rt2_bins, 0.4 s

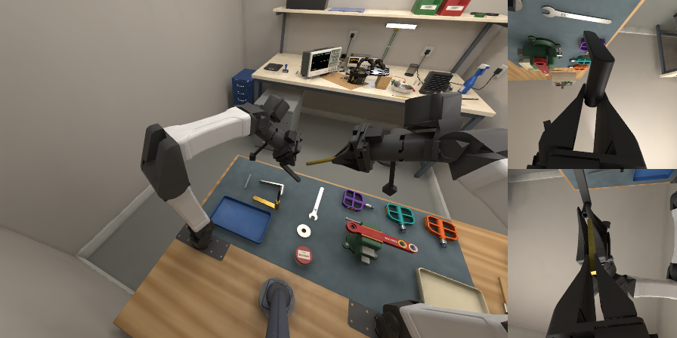R 323 -40 305, 21 85 -49, -97 12 -21, 7. L 374 83 206, 23 -75 -62, 97 12 22, 18. Camera -87 32 643, 62 27 -73, 40 -92 0

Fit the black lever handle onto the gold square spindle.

0 134 130 123 131 126 124 255 124 126 127 130 129 119 228
